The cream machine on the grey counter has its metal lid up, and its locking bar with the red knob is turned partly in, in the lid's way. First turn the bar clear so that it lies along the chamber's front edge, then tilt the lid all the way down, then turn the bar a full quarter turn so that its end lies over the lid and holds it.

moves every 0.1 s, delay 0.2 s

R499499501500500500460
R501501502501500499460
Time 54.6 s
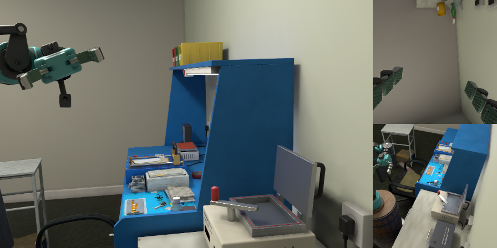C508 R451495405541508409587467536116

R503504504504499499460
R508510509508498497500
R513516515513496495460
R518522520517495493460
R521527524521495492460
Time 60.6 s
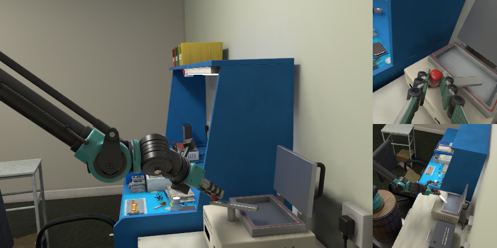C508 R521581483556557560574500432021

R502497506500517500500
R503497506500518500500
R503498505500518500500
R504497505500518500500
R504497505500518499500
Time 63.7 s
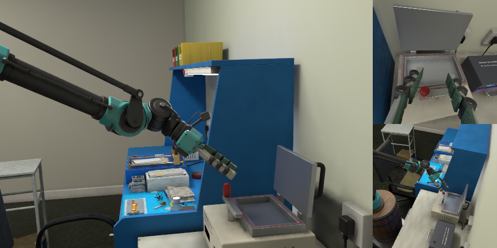C508 R532567487578561486483500402048

R535470478501494511500
R538473479501493512500
R542477480500493512500
R544480482500493512500
R546485485500493512500
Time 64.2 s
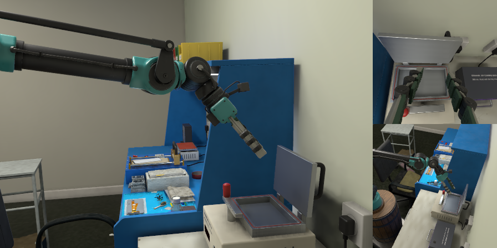C508 R552548474561579497495500400048

R547491487500493512500
R546500491499493510500
R543508494499493508500
R536519497499495505500
R527527499500496503500
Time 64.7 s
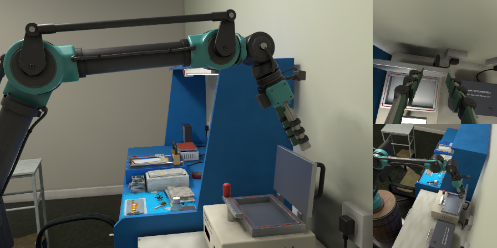C508 R577544467542591503508500400048

R517529501
R509527500
R503520501
R500511500500499500460
R499504500500499500460
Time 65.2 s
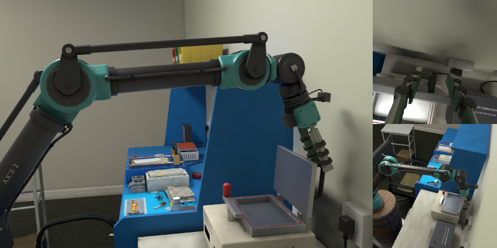C508 R588559467538592505513500401049

R499500499500500500460
hold
R499498500
R499498500500500499461
hold
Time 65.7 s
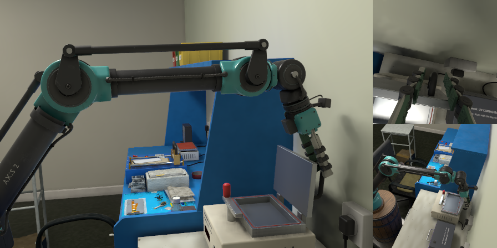C508 R589561467538592506514500401033

hold
hold
hold
hold
R494496498500500499500
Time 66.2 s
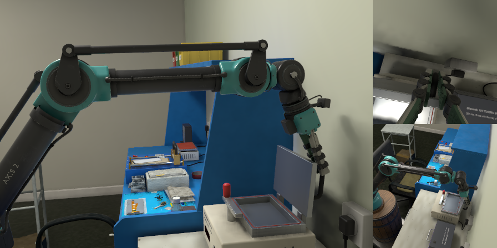C508 R589561467538592506514500401011

R489494497500500497500
R480492496500500494500
R473492494501500492500
R466493493501500490500
R461497493501500489500
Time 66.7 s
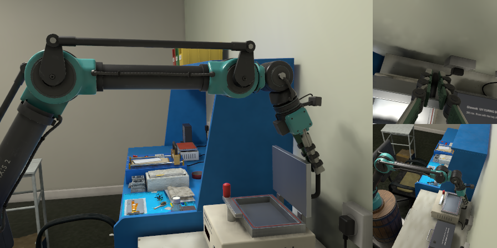C508 R585560467544590506514500401011

R457503492502500488500
R456508492502500487500
R459514493502500487500
R463519493501500488500
R468522494501500489500
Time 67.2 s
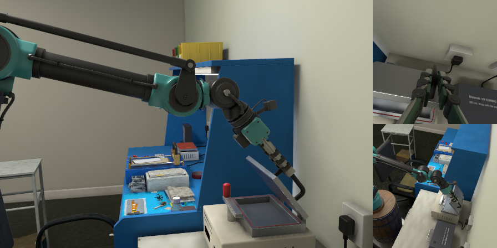C508 R563561464566575510514500401012

R473523495501500489500
R479523496502501490500
R484520497501501492500
R490516497501500495500
R493512498501500496500
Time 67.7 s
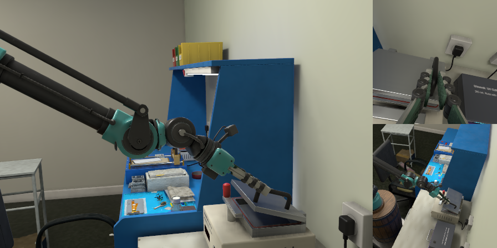C508 R549573462581558511514500401012

R496508498500500497500
R497505499
R499503499500500500500
R499502499500500499500
hold
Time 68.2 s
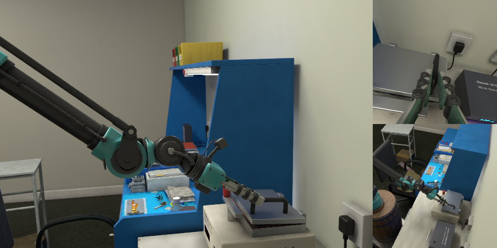C508 R546579461584553512514500401011

R500501499
R500501499500500500500
R500501499
R500501499500500500500
R500501499500500500500
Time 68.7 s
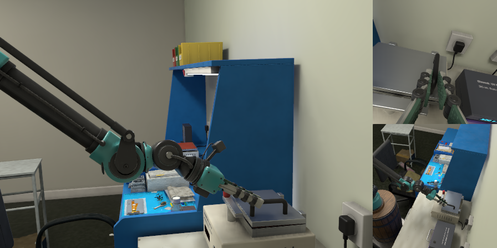C508 R545580461585551512514500401011

R500501499
R500501499500500500537
hold
hold
hold
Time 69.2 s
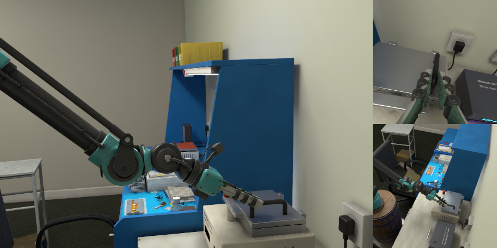C508 R545581461586550512514500401011

hold
R499498500
hold
hold
hold
